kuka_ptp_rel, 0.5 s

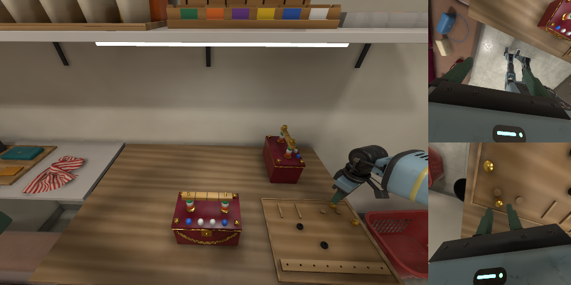R joints 79 66 -78 75 -98 75 -15, 479 -525 849, -1 0 -100, -40 91 0, 30. L joints 132 69 -75 130 -56 112 -111, 289 301 1205, 0 0 -100, 0 -100 0, 110. Torso joints 474. Base. Head -7 37. Camera 153 -11 1409, 79 -10 -60, -12 -99 0

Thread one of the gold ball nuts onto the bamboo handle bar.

R: PTP_REL {A1 -0.47, A2 -0.28, A3 -0.10, A4 -0.64, A5 0.00, A6 -0.62, A7 -0.35}
